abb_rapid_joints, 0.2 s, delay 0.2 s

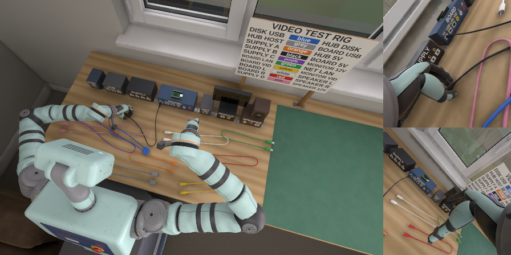R joints 110 102 -38 128 142 -118 98, 432 -270 1055, 0 0 -100, 100 0 0, 81, tips 13 -10 103, 18 89 104, 3 90 105. L joints 82 62 -60 121 75 -82 81, 552 107 772, 0 0 -100, -91 41 0, 21, tips 12 -23 104, 20 -56 105, 5 -55 105. Torso joints 90. Base. Camera 174 -351 1792, 36 11 -93, 26 -97 -1
T_ROB_R: MoveAbsJ [109.7,102.5,-38.1,128.3,142.1,-117.9,97.8], vmax, fine, tool0;
T_ROB_R: g_MoveTo 80.6;
T_ROB_R: Set_thumb [12.6,-10.4,103.3];
T_ROB_R: Set_index [17.8,89.0,104.3];
T_ROB_R: Set_middle [3.4,89.6,105.3];
T_ROB_L: MoveAbsJ [81.7,62.5,-60.1,121.5,74.9,-82.4,80.7], vmax, fine, tool0;
T_ROB_L: g_MoveTo 20.5;
T_ROB_L: Set_thumb [12.4,-22.7,104.0];
T_ROB_L: Set_index [20.0,-56.1,104.9];
T_ROB_L: Set_middle [5.3,-55.5,105.2];
Set_torso [90.5];
Set_base [0.0,0.0,0.0];

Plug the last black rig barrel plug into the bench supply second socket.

T_ROB_R: MoveAbsJ [109.8,102.5,-38.1,128.3,142.2,-117.9,97.8], vmax, fine, tool0;
T_ROB_R: Set_thumb [12.6,-10.3,103.3];
T_ROB_L: g_MoveTo 4.1;
T_ROB_L: Set_thumb [13.5,-34.0,101.0];
T_ROB_L: Set_index [19.0,-52.1,103.9];
T_ROB_L: Set_middle [5.3,-50.5,103.2];
Set_base [0.2,0.0,0.0];
